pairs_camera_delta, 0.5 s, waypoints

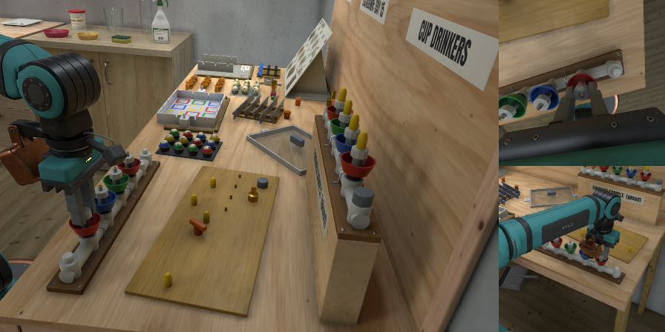R -285 80 654, -6 88 48, -16 47 -87, 24. Camera 496, 6 -87 -48

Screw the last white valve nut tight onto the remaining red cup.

position x=+0 y=-1 z=-1 rotation rx=+0.2 ry=-3.1 rz=-1.6 grip=+11
